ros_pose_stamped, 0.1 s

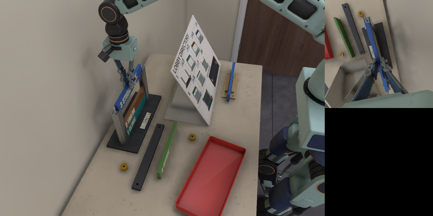R 671 14 213, 0 0 -100, 100 0 0, 11. Base. Camera 309 646 812, 24 -65 -72, -96 -29 -7
pose: {position: {x: 0.6713, y: 0.0138, z: 0.2126}, orientation: {x: 0.707, y: 0.707, z: 0.001, w: 0.002}}
gripper: {position: 0.0107}
base: {forward: 0.0000, left: 0.0000, turn_left: 0.000}

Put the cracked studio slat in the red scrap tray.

pose: {position: {x: 0.6711, y: 0.0144, z: 0.2474}, orientation: {x: 0.707, y: 0.707, z: 0.000, w: 0.000}}
gripper: {position: 0.0000}
